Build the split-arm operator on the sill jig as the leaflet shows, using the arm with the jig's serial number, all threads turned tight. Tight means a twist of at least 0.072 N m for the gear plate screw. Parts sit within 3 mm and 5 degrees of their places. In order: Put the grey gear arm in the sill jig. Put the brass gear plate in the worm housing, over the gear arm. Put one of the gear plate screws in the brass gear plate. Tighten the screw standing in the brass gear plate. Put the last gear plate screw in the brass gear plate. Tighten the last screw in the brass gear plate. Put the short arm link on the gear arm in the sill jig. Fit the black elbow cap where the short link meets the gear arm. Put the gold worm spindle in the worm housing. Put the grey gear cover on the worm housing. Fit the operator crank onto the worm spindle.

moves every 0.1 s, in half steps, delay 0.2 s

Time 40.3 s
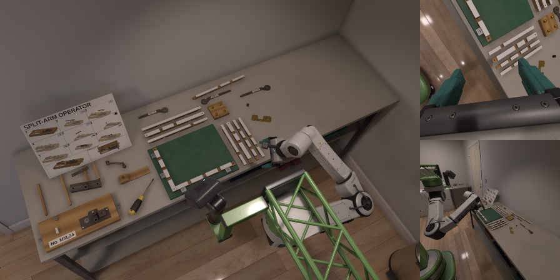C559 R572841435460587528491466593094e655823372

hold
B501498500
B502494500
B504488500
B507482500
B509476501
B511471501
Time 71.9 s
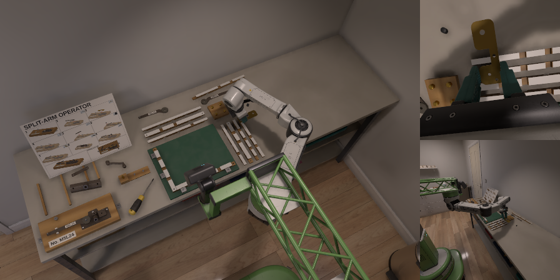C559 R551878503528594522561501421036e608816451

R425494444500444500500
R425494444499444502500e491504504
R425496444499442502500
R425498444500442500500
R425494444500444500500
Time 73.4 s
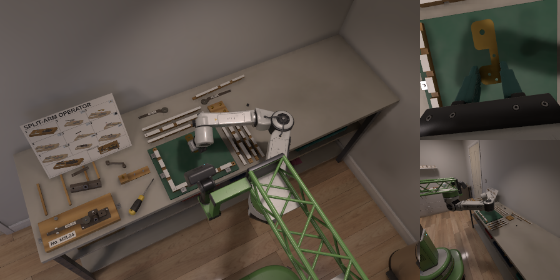C559 R493876459480594528581499559036e584816459

R428500439499444502500
R428500439499444502500
R429500437500444500500
R427502436500442500500
R429502437500442500500
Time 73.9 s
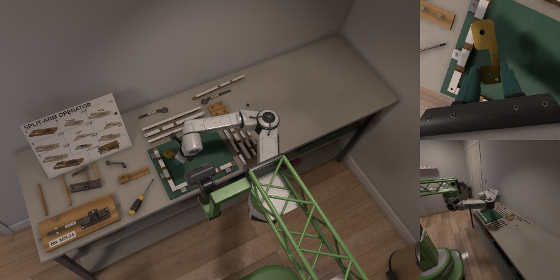C559 R474876443469594514540499591036e568818461

R429500437499442502500
R431500436499442502500
R431500436500442500500
R430500438500444500500
R438500444500450500500
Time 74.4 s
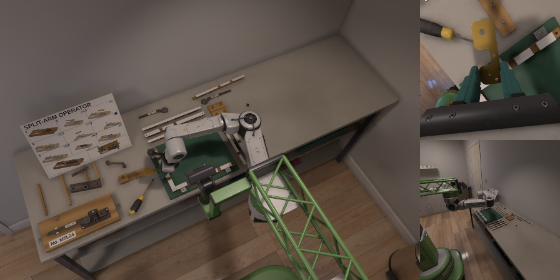C559 R455877426466594496488500599036e548822460

R453500456499460502500
R470500471499474502500
R487500489500488500500
hold
R502498501
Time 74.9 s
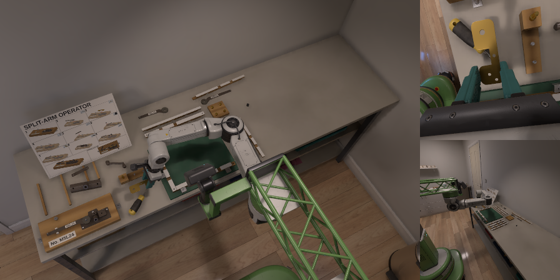C559 R442877414470594484453500588036e535825456

hold
B500503500
B500511500
B500522500
B500533500
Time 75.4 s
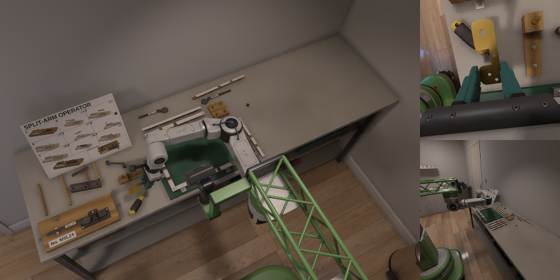C559 R441877414470594485453500589036e534824455

B499542499
B499548499
B499552499
B500554500
B500554500
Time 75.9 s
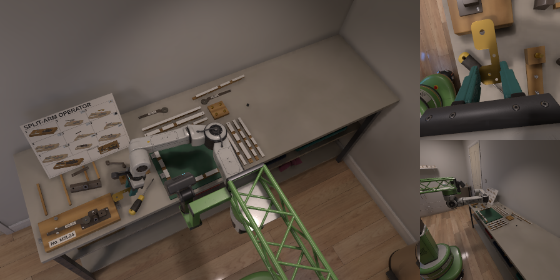C559 R420877403470594485454500589036e513824445

B499550500
B499543499
R500498500499500502500 B499534499
B500524500
R503498499 B500512501
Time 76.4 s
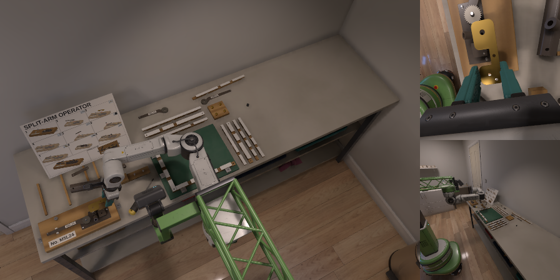C559 R396877391470594484454500589036e491825433

hold
hold
hold
R500500500
R504506506500502500500
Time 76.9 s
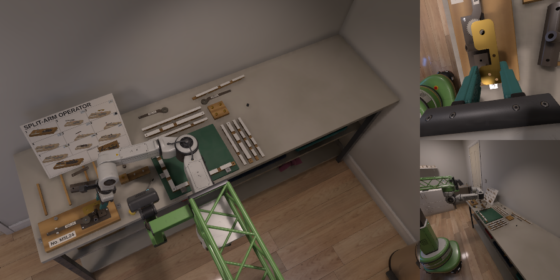C559 R395877390470594484454500589036e489825432

R506512514
R505508512
hold
hold
R492508480
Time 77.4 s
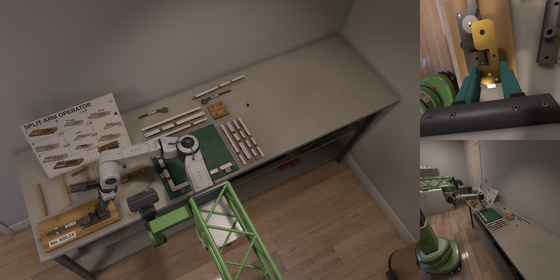C559 R396879392470594485455500589036e490826433

R484520461497500501500
R481526453
R485526463497500501500
R491526478
R496524494
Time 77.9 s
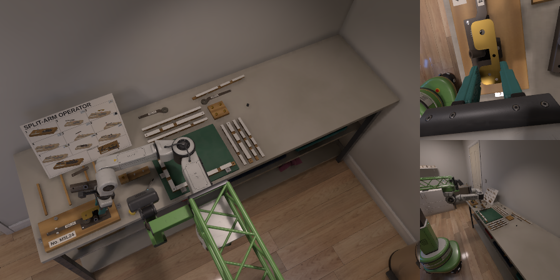C559 R392885384470594483454501589036e485829430

R498520499
R500516500
hold
hold
hold
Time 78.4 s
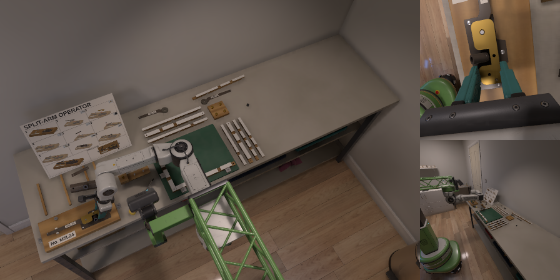C559 R392889383469594483454501589036e484831430

R501500498500500500511
hold
hold
R500500500
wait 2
R500486500
R500464500
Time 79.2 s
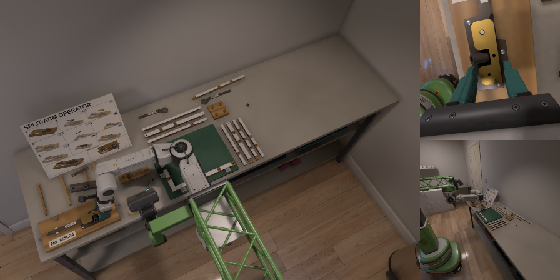C559 R392889383469594483454501589047e484831430

R500448500
R500448500
R501460498
hold
R500494500
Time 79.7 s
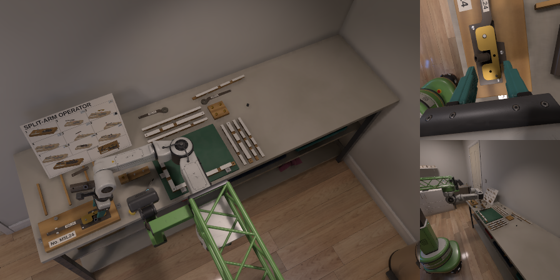C559 R392878383469594483455501589047e484825430

hold
hold
R513502520504490497473
R528502543508480493500
R543502566512472490500
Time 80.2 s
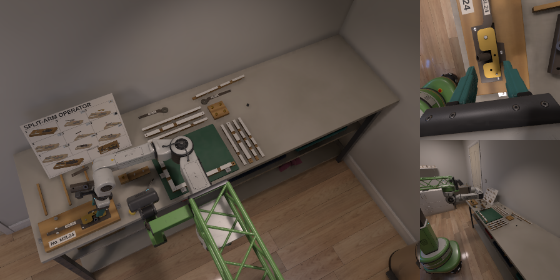C559 R393878385470594483452501588047e485825431

R550504579515464487500
R555504588516462486500
R555504588516460486500
R556504589516460486500
R555506588516462486500
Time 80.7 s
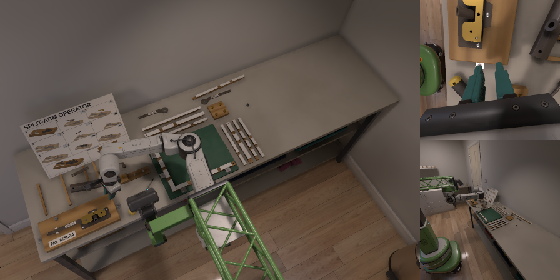C559 R407879408487599489425497566020e494821434

R552512584513466487500
R549522580513470488500
R542534568511476492500
R536540558507484495500
R529540546504490497500
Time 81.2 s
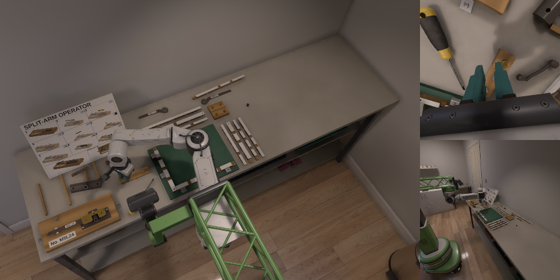C559 R420885428499600498410499543020e502819436

R521534535
R511520519501498498500
hold
hold
hold
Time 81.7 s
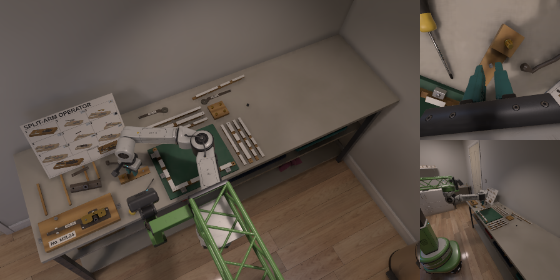C559 R424891434500600499408500540020e505822436

R499514497502500501500
R497530496
R497534496
R498526499
R500516500
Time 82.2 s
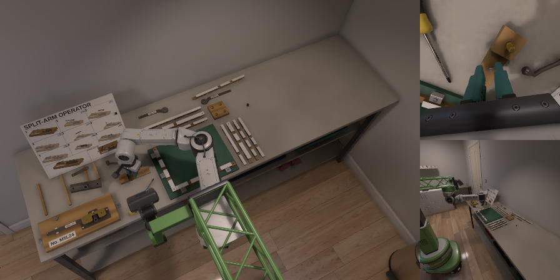C559 R423896434500600500408500540020e505825436

hold
hold
hold
R500498500500500500480
hold
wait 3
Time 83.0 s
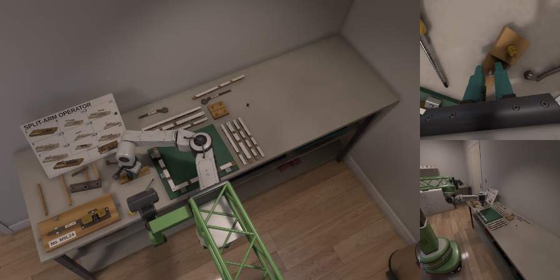C559 R423898434500600500408500540010e505826436

hold
R500486500
R500460500
R499434497500498500500
R496416491500496500500
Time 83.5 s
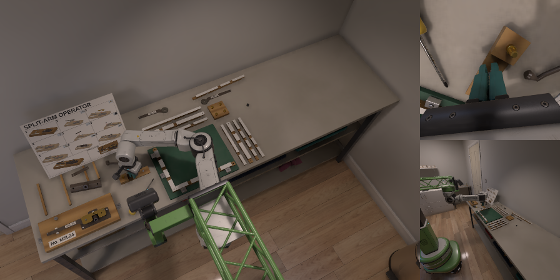C559 R423894434500600500408500540007e505824436

R484422470500486500500
R469444442500472500500e465480494
R455470420500460500500e449492490
R451486411500456500500
R448494407500454500500
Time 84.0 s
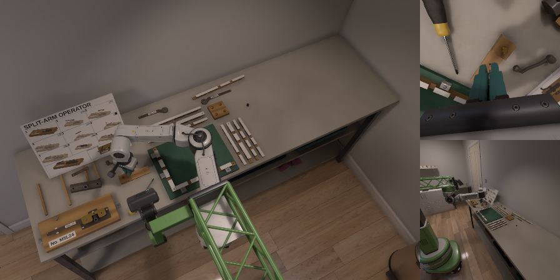C559 R418878425500600500403500526007e499816435

R448500407500454500500
R448502407500454500500
R450504408500456500500
R453510411500462500500
R457520420500472500500
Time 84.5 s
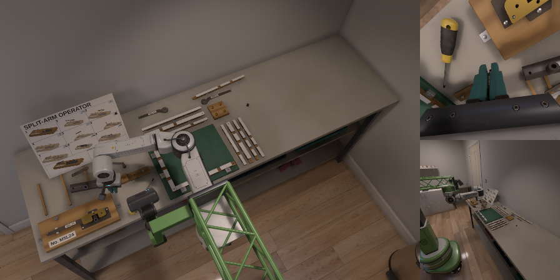C559 R403878399500600501402500480007e480816429

R463526435500480500500
R470526447499486502500
R479520465
R492510485500498500500
hold
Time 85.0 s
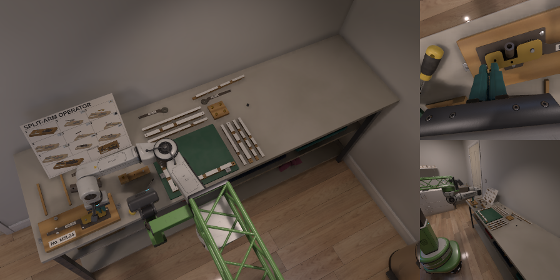C559 R395883383500600500407500463007e467819422

hold
hold
R500506500
R501514498498500499500
R501516498
R500512500
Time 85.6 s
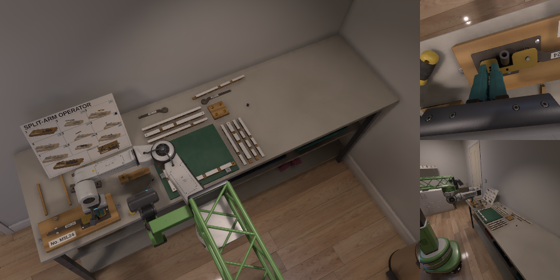C559 R394885382500600500407500463007e467820421

R500512500
R500514500
hold
hold
R498504499500538500500
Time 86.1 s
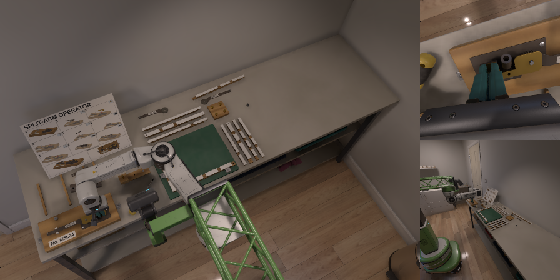C559 R394888382500600500407500463007e466822421

R496504500500576500500
R494504499500594500500
R493504501500596500500
R495504502502598501500
R495504502502598501500e498506499
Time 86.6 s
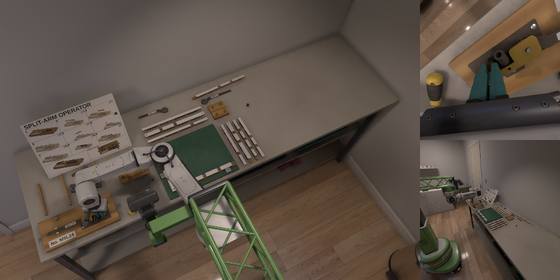C559 R393888382501600500403501523007e466821421

R496504504500596500500
R496504504499590502510
R496504503499558502507
R499504502500524500500
hold
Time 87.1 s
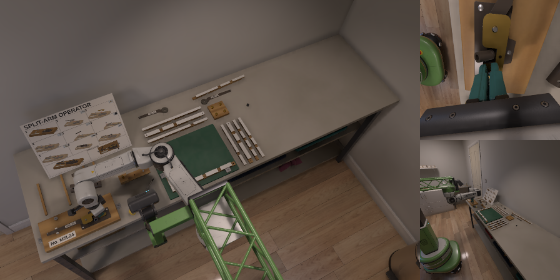C559 R392888383500600500443500582007e465822421

hold
R500498500
R500496500
R500490500
R503484499500492500500
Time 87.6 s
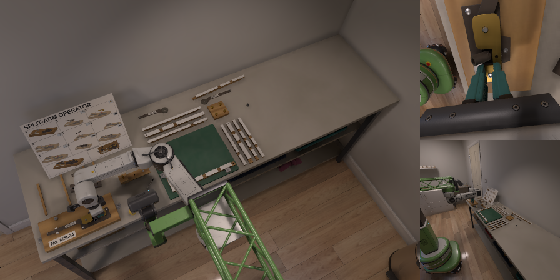C559 R392889383500600500447500585014e465822421

R504486500500452500500
R506494501500408500486
R505500503500386500500
R504500504499382502500
R504500502499386502500
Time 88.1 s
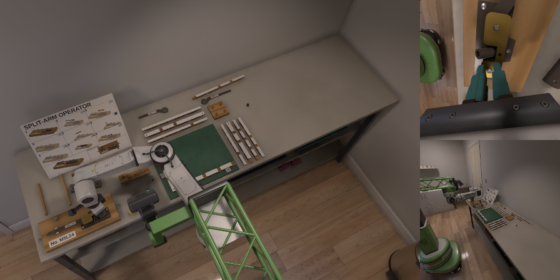C559 R393887383500600500416500554014e466821421

R502500501500392500500
R500500500500396500500
R500498500500398500500
R500498500500398500500
R500500500500398500500
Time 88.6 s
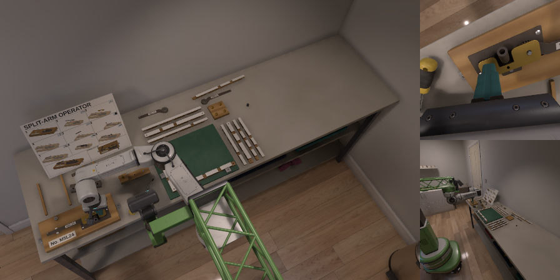C559 R394887384500600500413500450000e467821422

R500500500500398500500
R500500500500398500500
R500500500500398500500
R501502498500404500500
R501506498500438500500
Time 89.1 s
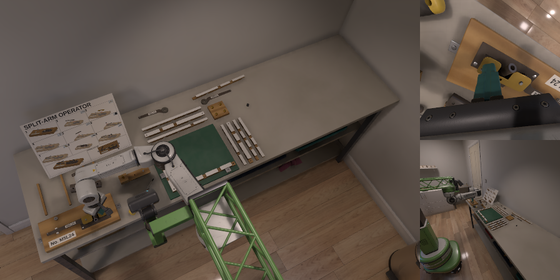C559 R394887384500600500479500402000e467821422

R500512500500484500500
R500510500500546500500
R500508500502594501500
R500508500500618500500
R500508500500624500500
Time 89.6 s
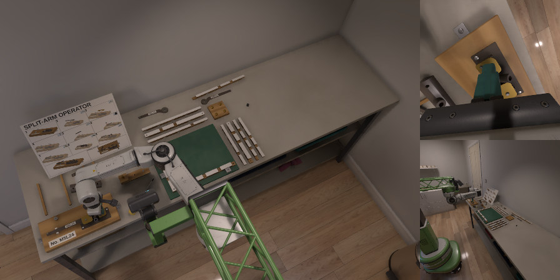C559 R394888384500600500482500402000e467822421

R500508500500624500500
R500508500500624500500
R500508500500624500500
R500508500500624500500
R501508498500624500500
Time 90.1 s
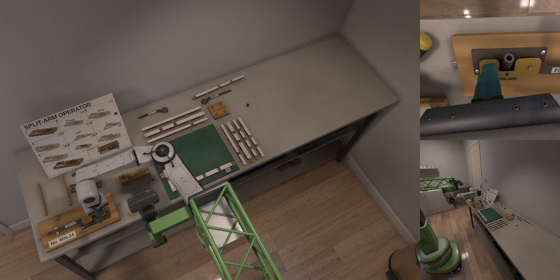C559 R394888384500600500408500461000e467821421

R501508498500624500500
R501508498500624500500
R501508498500624500500
R501508498500624500500
R499508497500624500500
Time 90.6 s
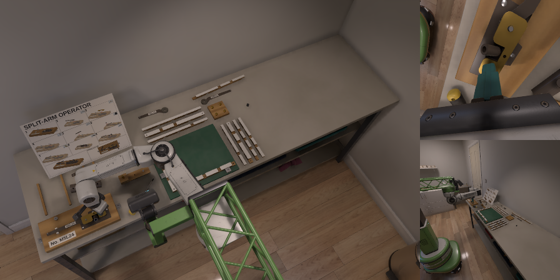C559 R394888384500600500424500565000e467820421

R499508497500624500500
R498508499499624502500
R498508499499624502500
R498508499500624500500
R498508499500624500500
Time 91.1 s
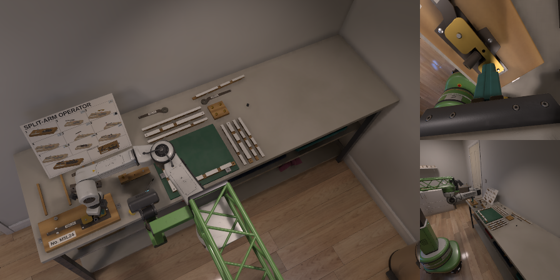C559 R394888384500600500535500594000e467818421

R498508499500624500500
R498508499500624500500
R498508499500624500500
R498508499500624500500
R498508499500624500500
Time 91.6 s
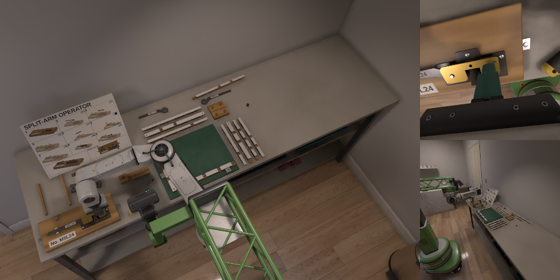C559 R394888384500600500598500522000e466817421

R500508500502624501500
R500508500502616501500
R500508500500576500500
hold
R500508500500508500500
